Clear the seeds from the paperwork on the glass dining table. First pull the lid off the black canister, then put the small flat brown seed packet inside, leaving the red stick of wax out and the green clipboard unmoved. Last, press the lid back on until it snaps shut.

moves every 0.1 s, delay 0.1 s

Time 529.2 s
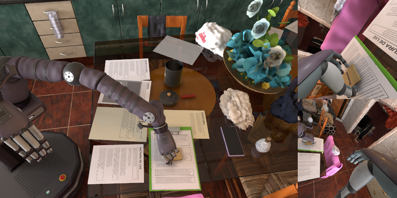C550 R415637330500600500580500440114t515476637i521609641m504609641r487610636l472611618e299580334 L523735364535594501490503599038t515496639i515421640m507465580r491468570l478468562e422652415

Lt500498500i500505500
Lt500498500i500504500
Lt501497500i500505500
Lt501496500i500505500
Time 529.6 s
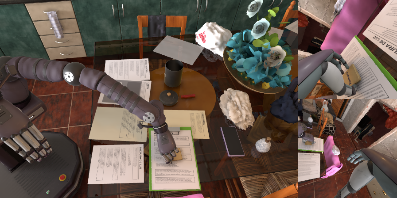C550 R415637330500600500580500440114t515476637i521609641m504609641r487610636l472611618e299580334 L523735364535594501490503599032t515494639i515427640m507465580r491468570l478468562e422652415

Lt500496500
Lt500496500i500505500
Lt500496500i500505500
Lt500496500i500505500
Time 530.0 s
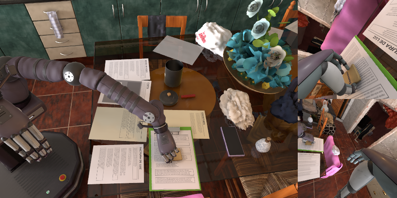C550 R415637330500600500580500440114t515476637i521609641m504609641r487610636l472611618e299580334 L523735364535594501490503599027t515490640i515432641m507465580r491468570l478468562e422652415

Lt500496500i500505500
Lt500496500i500506500
Lt500495500i500506500
Lt500495500i500507499
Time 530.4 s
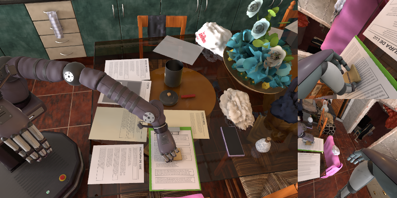C550 R415637330500600500580500440114t515476637i521609641m504609641r487610636l472611618e299580334 L523735364535594501490503599022t515488640i515436641m507465580r491468570l478468562e422652415

Lt500495500i500507499
Lt500495500i500507499
Lt500494500i500507500
Li500507499
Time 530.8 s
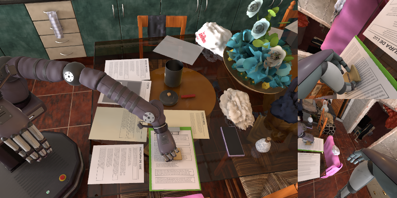C550 R415637330500600500580500440114t515476637i521609641m504609641r487610636l472611618e299580334 L523735364535594501490503599017t515484640i514440642m507465580r491468570l478468562e422652415

Lt500494500i501508499
Lt500494500i501509499
Lt501493500
Lt500492499i500504498
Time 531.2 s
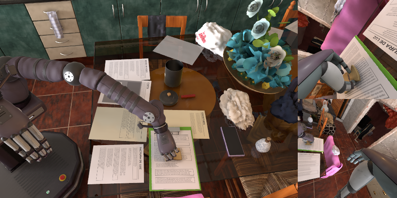C550 R415637330500600500580500440114t515476637i521609641m504609641r487610636l472611618e299580334 L523735364535594501490503599012t514482640i515445642m507465580r491468570l478468562e422652415

Lt500492499
Lt500492499
Li501502499
L498499500t501493500
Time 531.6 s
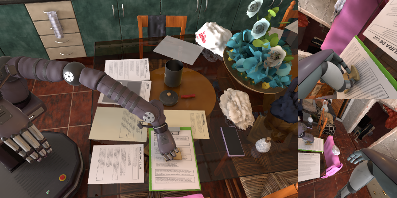C550 R415637330500600500580500440114t515476637i521609641m504609641r487610636l472611618e299580334 L523735364535594501490503599006t514476640i515445641m507465580r491468570l478468562e422652415

Lt501494499i501506498m500500499
Lt501489497i501512496m500500496r500500497l500499497
Lt502485496i502517494r500500496
Lm500500496l500500497
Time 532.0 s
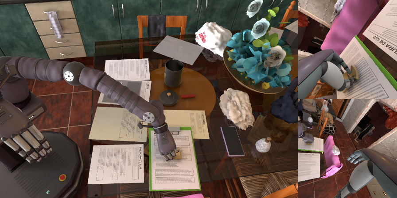C550 R415637330500600500580500440114t515476637i521609641m504609641r487610636l472611618e299580334 L523735364535594501490503599000t515469639i515452639m507465577r491468567l478467560e422652415

Lm500500496r500499496l500499497
Lt501491498i502510496m500500496
Lm500500496r500499497l500499497
Lt501490497i502511495m500500496r500499497l500499497
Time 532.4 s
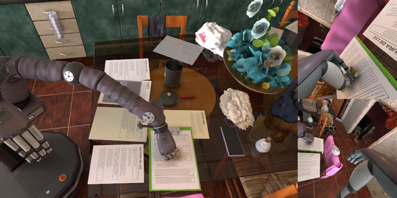C550 R415637330500600500580500440114t515476637i521609641m504609641r487610636l472611618e299580334 L523735364535594501490503599000t516469639i516453639m507465573r491467564l478467557e422651415

Lm500500496r500499497
L498499500t500489497m500500496r500499497l500499497
L498497500m500499497r500499497
L499492501m500499498l499499498
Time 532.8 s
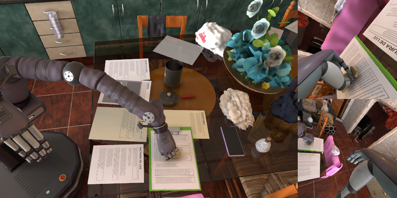C550 R415637330500600500580500440114t515476637i521609641m504609641r487610636l472611618e299580334 L523735364535594501490503599000t516469639i516453639m507464567r491465559l478465553e422651415

L499487502m500498498r500498498
L501477505
L503468508
L505460512
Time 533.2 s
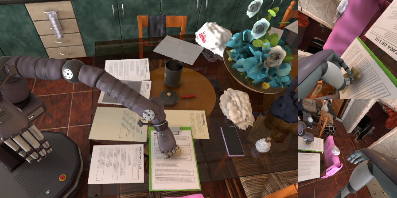C550 R415637330500600500580500440114t515476637i521609641m504609641r487610636l472611618e299580334 L523729366535594501490503599000t516469639i516453639m507462565r491463557l477465552e422648416

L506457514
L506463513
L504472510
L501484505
